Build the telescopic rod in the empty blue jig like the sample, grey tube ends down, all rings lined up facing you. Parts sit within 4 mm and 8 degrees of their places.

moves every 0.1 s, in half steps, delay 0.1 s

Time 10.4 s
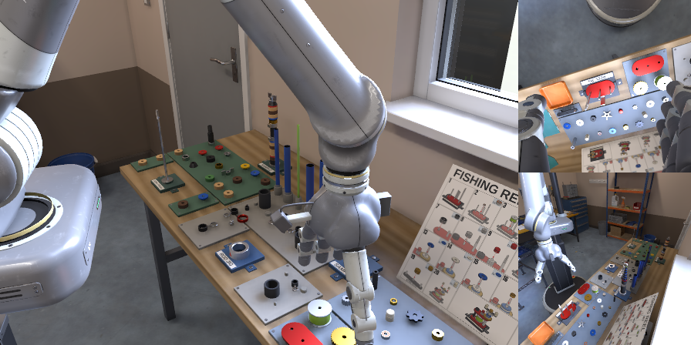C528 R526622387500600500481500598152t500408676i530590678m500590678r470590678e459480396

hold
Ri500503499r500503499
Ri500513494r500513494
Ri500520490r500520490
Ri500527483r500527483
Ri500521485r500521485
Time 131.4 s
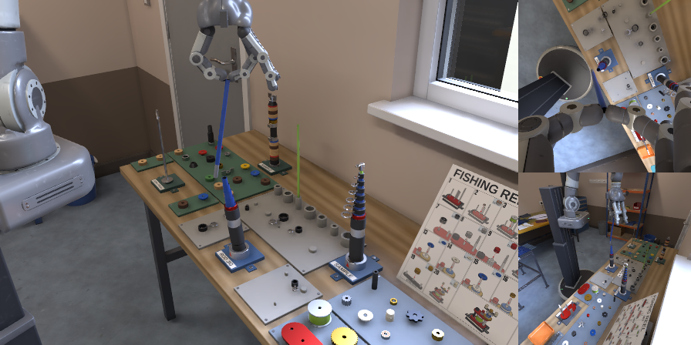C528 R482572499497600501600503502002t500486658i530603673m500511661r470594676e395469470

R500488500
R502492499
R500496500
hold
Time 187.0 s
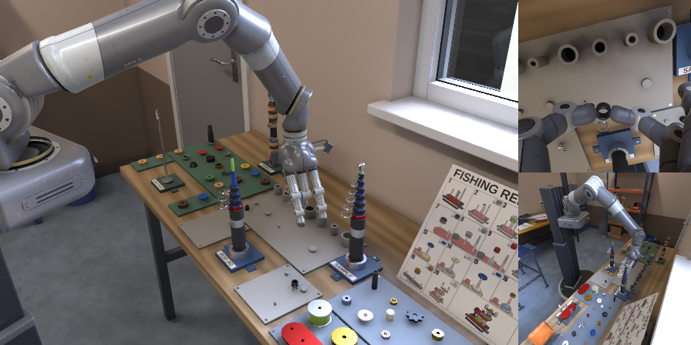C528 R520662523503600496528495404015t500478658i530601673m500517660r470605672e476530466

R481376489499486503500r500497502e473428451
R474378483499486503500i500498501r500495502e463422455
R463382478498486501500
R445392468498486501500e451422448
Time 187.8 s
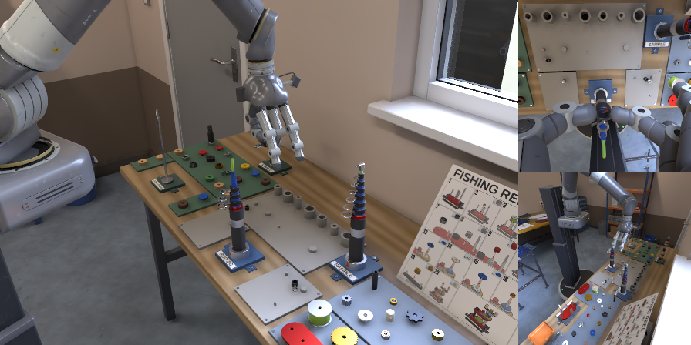C528 R499617510504600496547495412015t500478658i530598675m500517660r470597675e456495443

R409486448499492503500
R436500462500494504500
R462510476
R482510491499498503500
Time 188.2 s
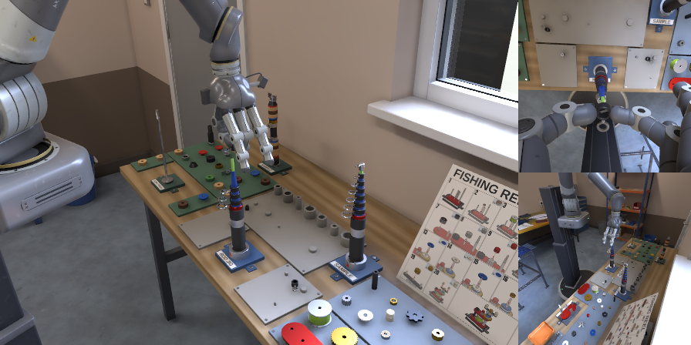C528 R482615500504600496552495415015t500478658i530597675m500517660r470597675e443484436

hold
R497500499
hold
hold
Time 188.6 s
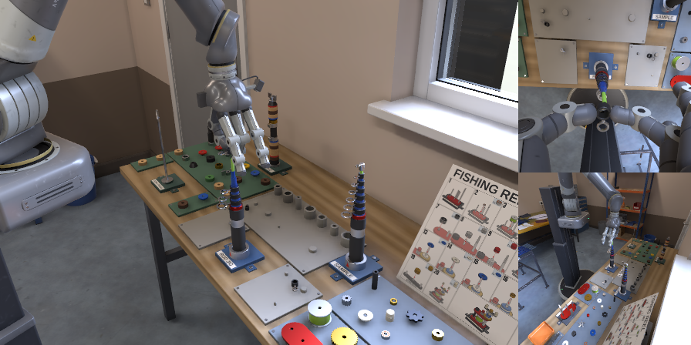C528 R480616500503600496552495415015t500478658i530597675m500517660r470597675e442484435

hold
R502508499502504504500
R504520498503508507500
R504528498
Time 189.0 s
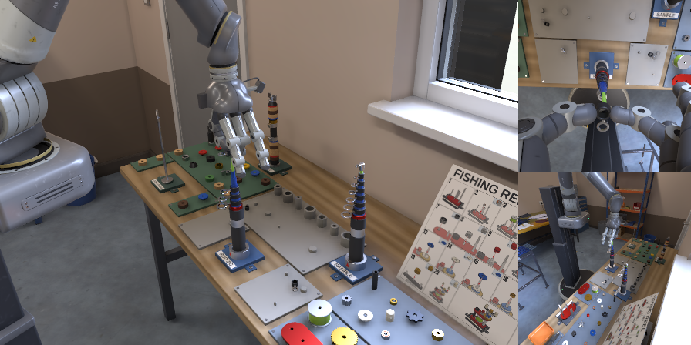C528 R481618499500600497550497413015t500478658i530597675m500517660r470597675e444486434

R502532499
R498542501
R498550501
R500542500
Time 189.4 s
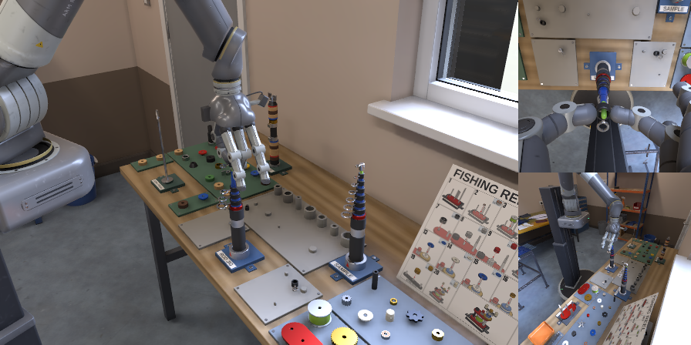C528 R481627499499600497549498413015t500478658i530597675m500517660r470597675e450491436

R500526500
R498518501
R500516500
R502516499
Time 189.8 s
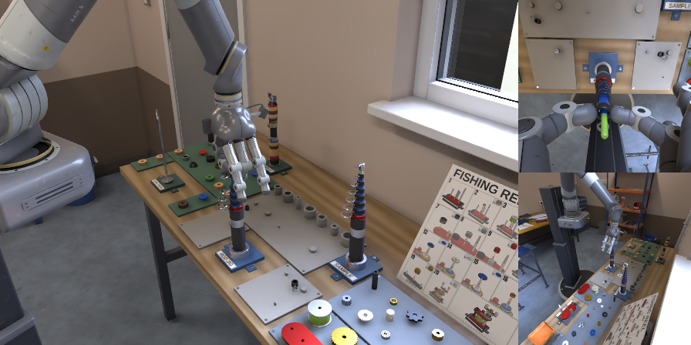C528 R481632499500600497549498413015t500478658i530597675m500517660r470597675e453493437

R499520498
R498520501
R500516500t500503499m500496499
Rt500501500m500499500
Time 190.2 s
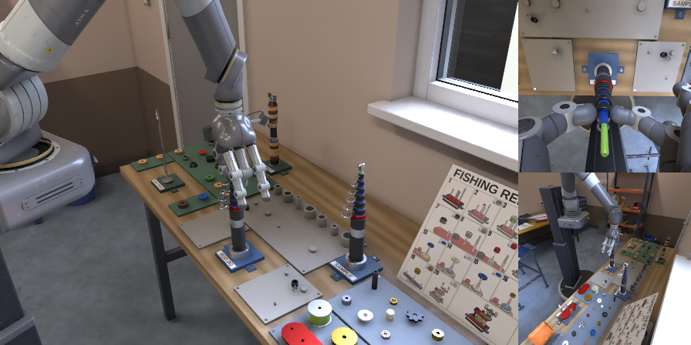C528 R481636499500600497549498413015t500478658i530597675m500517660r470597675e456495439

R500500500t500499500m500501500
Rt500498500m500502500
Rt500496500m500503500
Rt500495500m500504500
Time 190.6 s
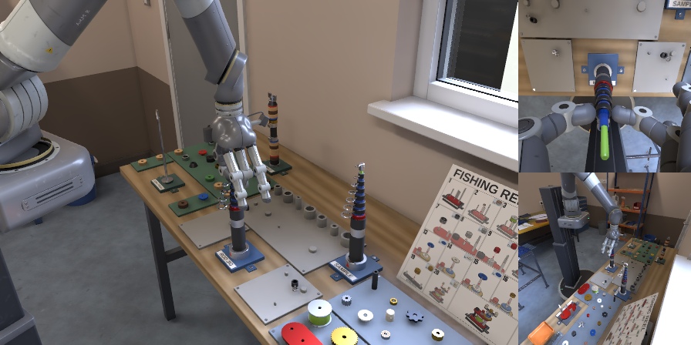C528 R481636499500600497549498413019t500477658i530597675m500519661r470597675e456495439

Rt500494500i500513492m500507500r500513493
Rt500497500i500517490r500517491
Ri500516490r500516490
Ri500514490r500514490
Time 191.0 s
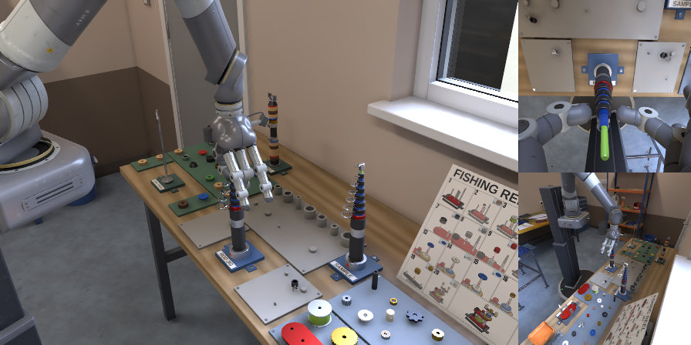C528 R481637499500600497549498413030t500472658i530613666m500525661r470612667e456495439

R500488500i500511491r500512491
R500464500
R499440498i500504496r500504497
R498422501i500502498r500501499
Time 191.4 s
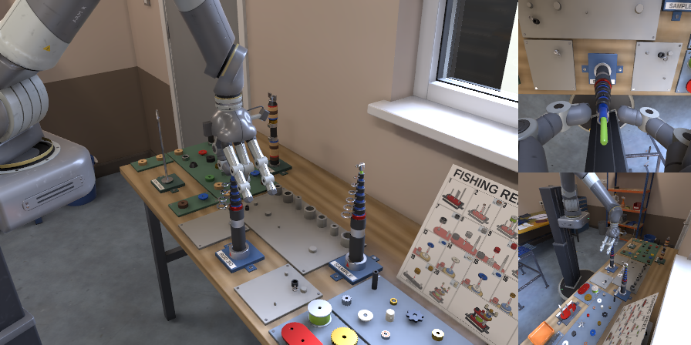C528 R481631499500600497549498413031t500471658i530623658m500526661r470624658e453493438

R509424491500490500500t500501500m500499499
R529446473500470500500t500503499i500498502m500496498r500499500
R547470458500450500500t500503500i500501500m500497500r500502498
R554490450500436500500t500501500m500499500
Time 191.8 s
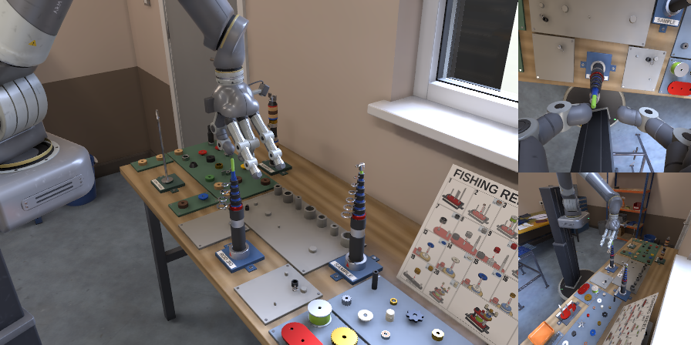C528 R485617496501600498562497422028t500473658i530623658m500524659r470621660e445487432

R554500450498430501500t500502499i500496503m500497499r500502499
R553502453499428498500t500499500i500499500m500499500r500503497
R549506455499428498500t500501499i500499501m500497499r500501499
R546512456499426498500t500502501i500503497m500500501r500503497
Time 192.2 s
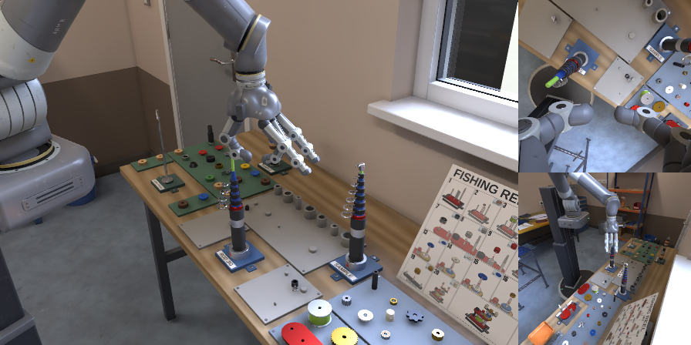C528 R498617483503600498596497472024t500474657i530623658m500522659r470623658e450497413

R541524461501426497500t500501500i500501499m500499500r500501499
R537536465501426497500t500502501i500501499m500500501r500501499e524574433
R532546469501426497500t500501499i500500501m500498499r500500501
R529554473500428496500t500501500i500501500m500500501r500501499
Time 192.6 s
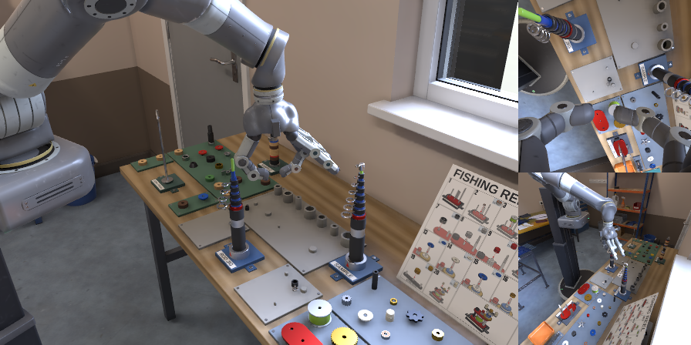C528 R507624475504600502595495529022t500476658i530624657m500521660r470625657e455514399

R523562478501428497500
R518568483501430497500
R518580483501440497500r500504497e517592466
R516596486501456497500i500501499r500503497e519598475
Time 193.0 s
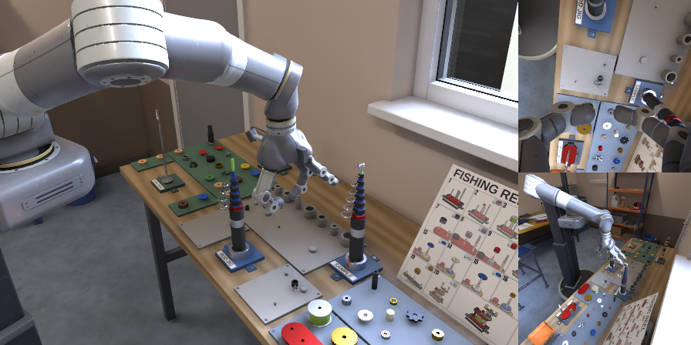C528 R511637471504600505572494570022t500476658i530624658m500521661r470622660e459528392

R512610488502474499500e522596490
R511622490e519586498
R507622492499498498500i500502498e519582507
R503614496e515578508
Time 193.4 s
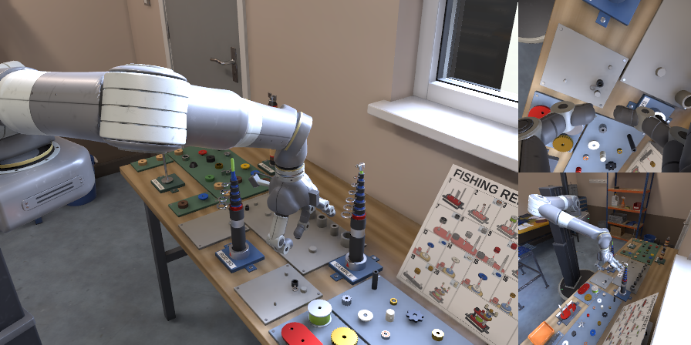C528 R514663469503600506558493581022t500476658i530623659m500521661r470624657e463549389

R501596497e511566508
R500568500
R500540500
R500516500
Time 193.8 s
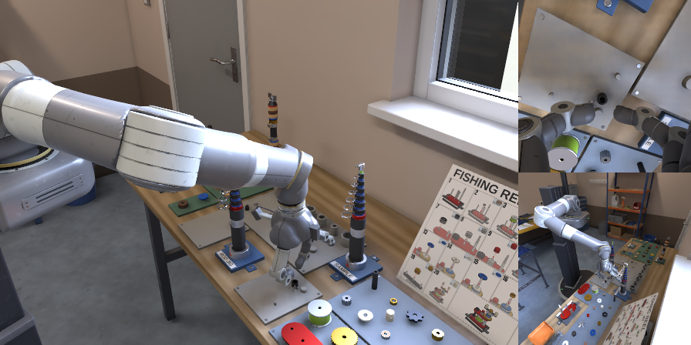C528 R514682469503600506558493581022t500476658i530623659m500521661r470624657e466565392

hold
hold
hold
R500510500
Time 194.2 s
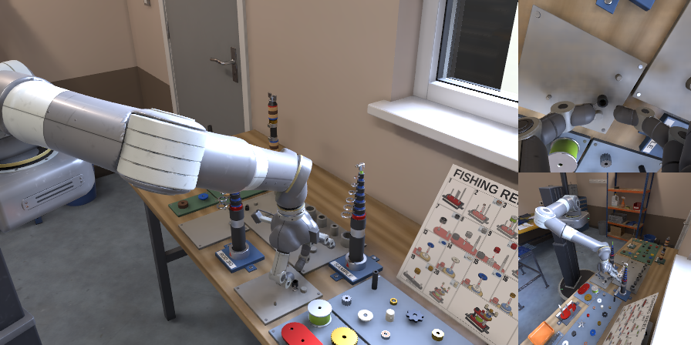C528 R514683468504600506558493581022t500476658i530623659m500521661r470624657e466565391

R500518500
R500520500
R498516501t500504500i500502498m500495499e496518497
R498510501t500505500e496516495
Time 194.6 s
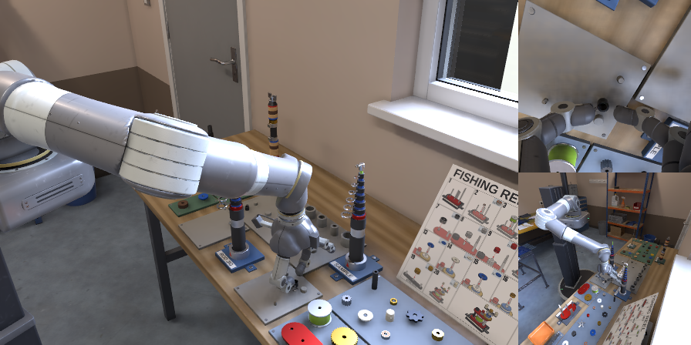C528 R514686468504600506558493581021t500476658i530623659m500521661r470624657e466567392

R502508499m500495500e500506500
Rt500504500m500495500
Rt500503500m500495500
Rt500504500m500495500
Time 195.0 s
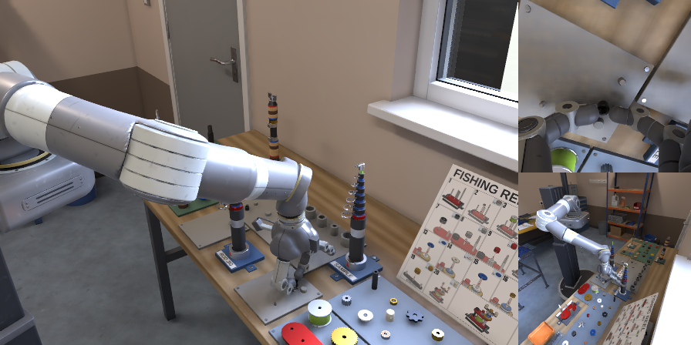C528 R514688468504600506559493581009t500482658i530622660m500514660r470624657e466569392

Rt500499499m500499499
Rt500501498i500501499m500496497r500498502
Rt500503498i500497502m500493496r500493506
Rt500504498i500493506r500493506
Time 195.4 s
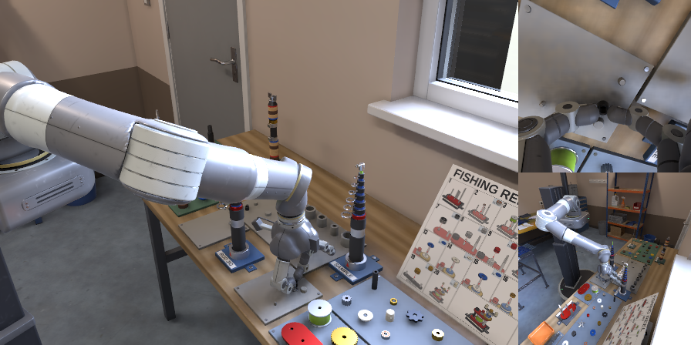C528 R514688468504600506559493581009t500481658i530619662m500513660r470622659e466569392

Rt500505498i500492506r500492506
Ri500494504m500493497r500492506
Ri500496503r500492506
R498496501i500494504r500492505
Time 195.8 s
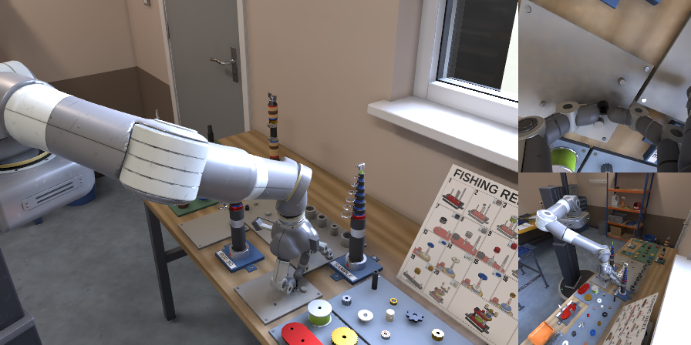C528 R514688468504600506559493581009t500481658i530611668m500513660r470613666e466569392

R498476501r500492505
R499448503i500498501r500492505
R495414504i500498501r500492505
R491390509500502500500i500498501r500493504e487424486
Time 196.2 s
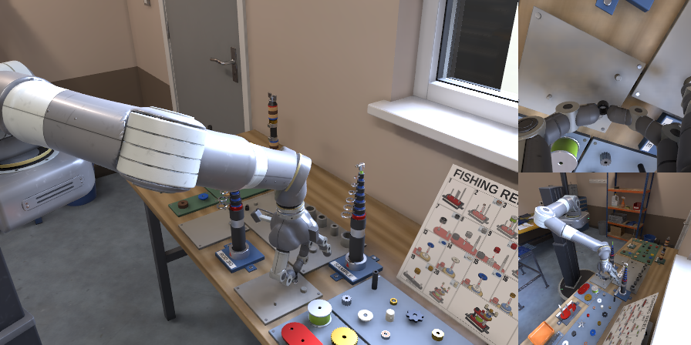C528 R514676469504600506558493581008t500481658i530606671m500513660r470602673e466560391

R482380517500506500500i500496502e484418490
R473382524500512500500e487414501
R468390531499524503500i500496502r500498500e489406514
R463402535499538503500e490404525
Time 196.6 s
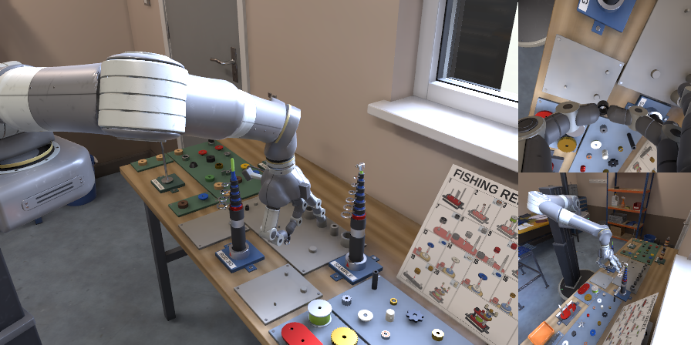C528 R509653473506600506564492576008t500481658i530602673m500513660r470598675e463546390

R459410539501548502500i500496502r500498501e489408532
R455416541501552502500
R452424544501552502500
R450428548499552503500
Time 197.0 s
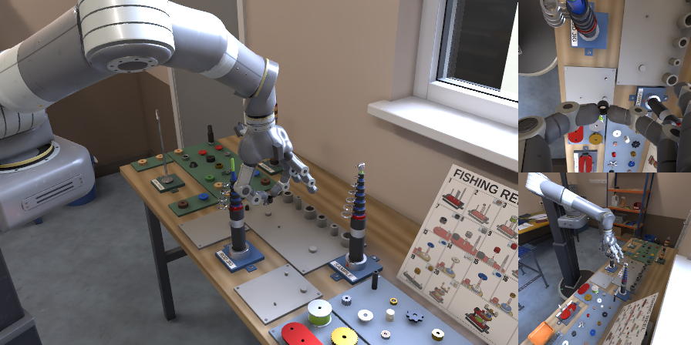C528 R500634481507600504587492548008t500481658i530599675m500513660r470596676e460525396

R447430552499552503500i500498501r500499500
R447432552501550502500
R448436549501544502500e467430553
R451442545501536502500e469442548
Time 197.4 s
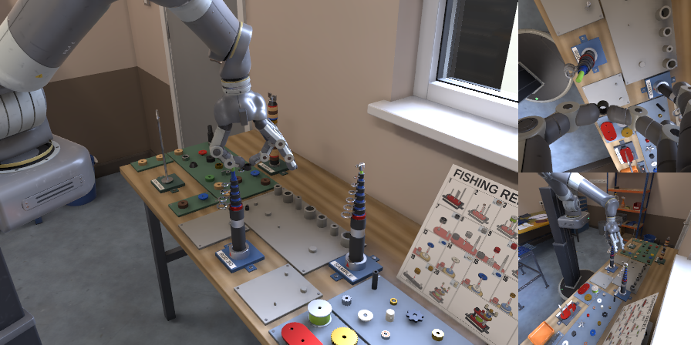C528 R489619492508600501599492511008t500481658i530597676m500513660r470595676e454504409

R462462538500524500500e479460536
R474484525500514500500e490480525
R488496512501506502500e497494512
hold
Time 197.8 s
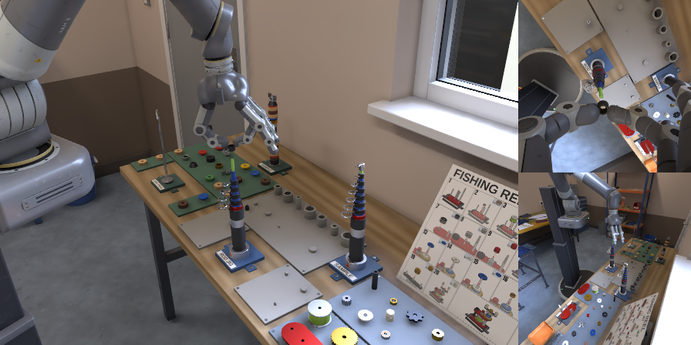C528 R481612500508600499600492494008t500481658i530597676m500513660r470595676e449494418

hold
R500500500
R500502500
R500518500
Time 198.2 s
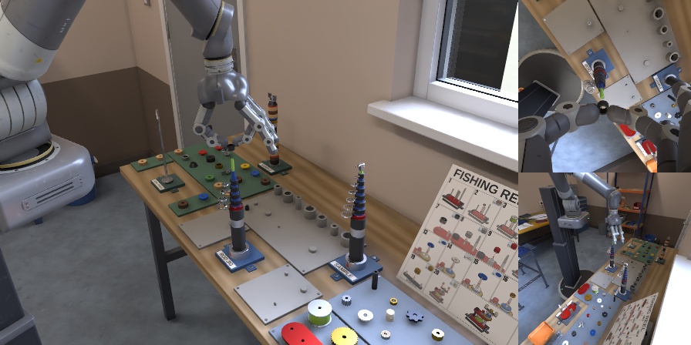C528 R481612500507600500600493494008t500481658i530597676m500513660r470595676e449494418

R500534500501500502500
R500538500
R500534500
R498526501
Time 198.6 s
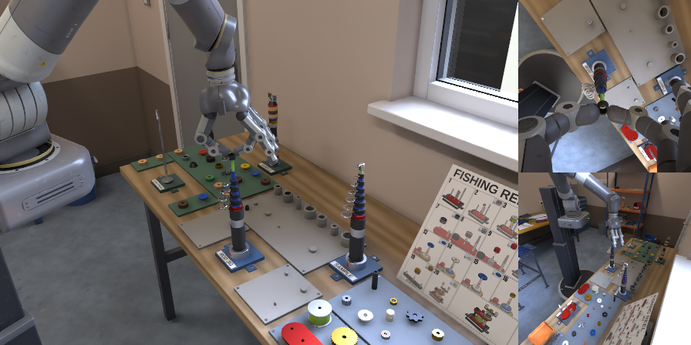C528 R481619499506600500600494494008t500481658i530597676m500513660r470595676e452497419

R498520501
R502518499
R500520500
R500518500
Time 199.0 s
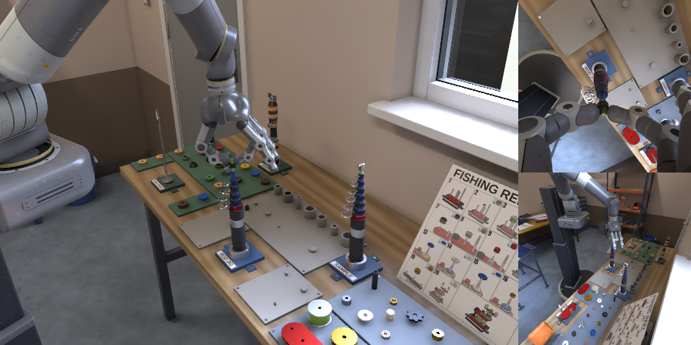C528 R481624500506600500600494494008t500481658i530597676m500513660r470595676e455500420

R500516500
R500516500
R499520498
R500518500
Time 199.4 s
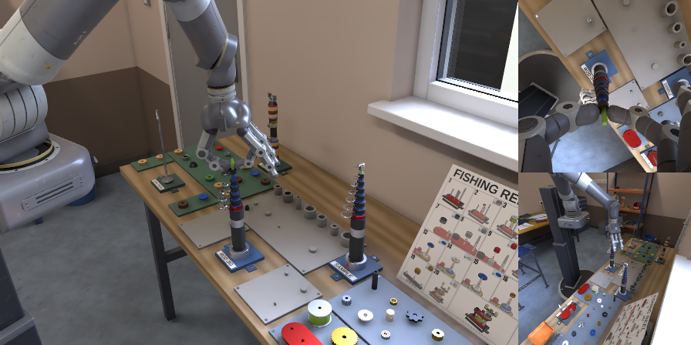C528 R481628499506600500600494494008t500481658i530597676m500513660r470595676e457502421

R500512500t500504498m500495497
Rt500501499m500498499
R500498500t500499500m500501500
Rt500497500m500502500
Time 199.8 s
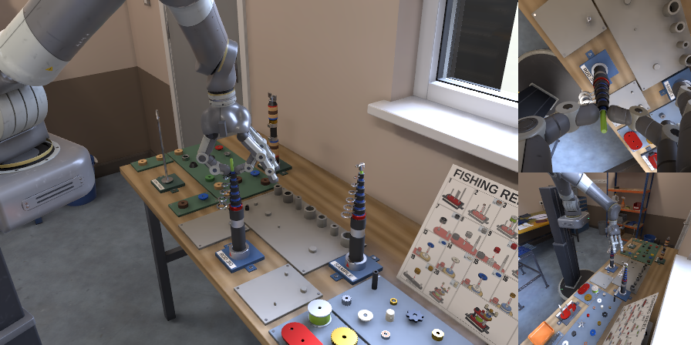C528 R481630499506600500600494494009t500481658i530597676m500513660r470595676e458503422

Rt500496500m500504500
Rt500495500i500512494m500508500r500512494
Rt500497500i500517490m500506500r500517491
Ri500514491r500519488
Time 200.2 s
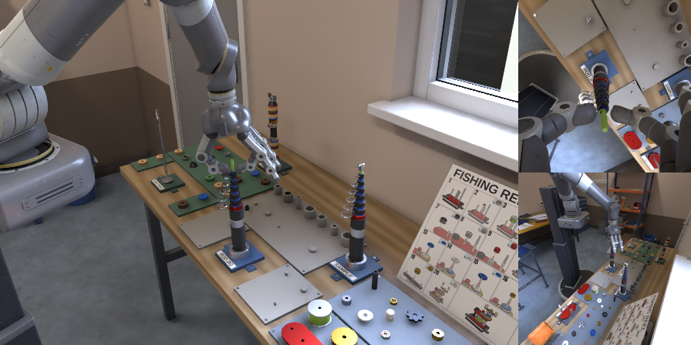C528 R481629500507600500600493494018t500477658i530605672m500519660r470601673e458502422

Ri500507495r500516489
R498502501i500514488r500513490
R496504502t500506500i500514488m500495500r500509493
hold
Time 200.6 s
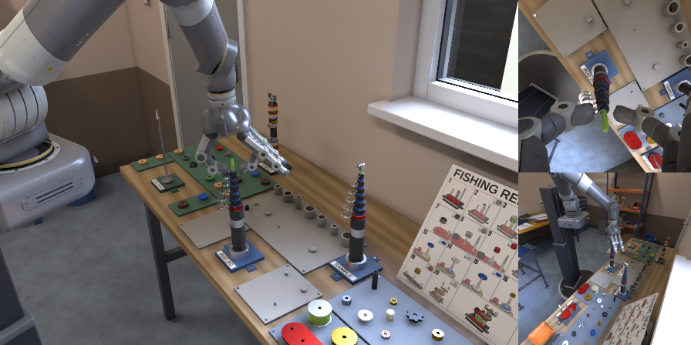C528 R481630500507600500600493494021t500476658i530616664m500521660r470621660e458503422

R500500500m500495500r500502498
Rt500504500m500494500
Rt500503500i500506495m500495500
Rt500503500m500494500
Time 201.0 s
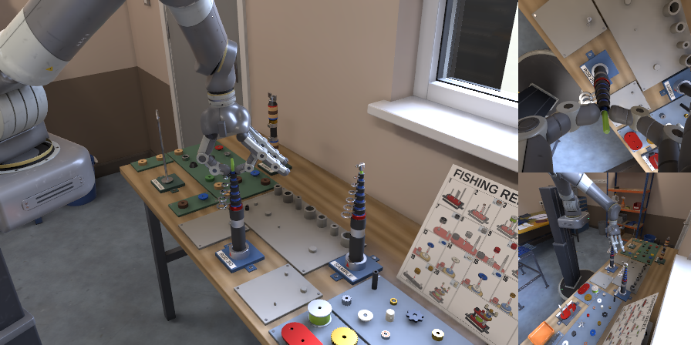C528 R481630500507600500600493494009t500482659i530620661m500514661r470622660e458503422

Rt500501498i500504496m500496497
Rt500503497i500498501m500493495r500499500
Rt500506495i500493506m500489493r500496504
Ri500492506m500490494r500493505
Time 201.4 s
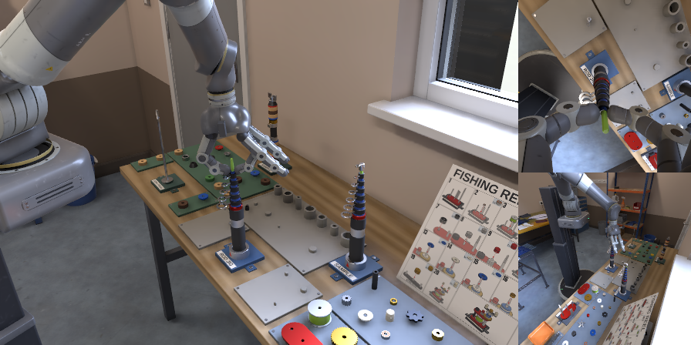C528 R481630500507600500600493494008t500482658i530621660m500513660r470617663e458503422

Rt500507496i500492506m500489494r500494505
Ri500492506r500492505
Ri500492505r500492505
Ri500492505r500493505
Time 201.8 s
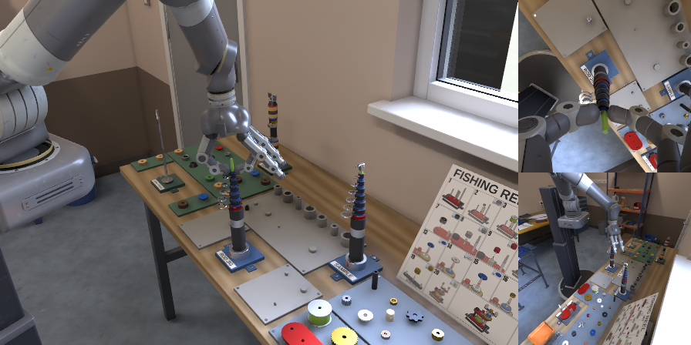C528 R481630500507600500600493494008t500482658i530610668m500513660r470608670e458503422

Ri500492505r500492504
R500500500500504500500i500492505r500496502
R500500500500518500500i500492504r500499500
R500500500500530500500i500495502r500496502e495488518
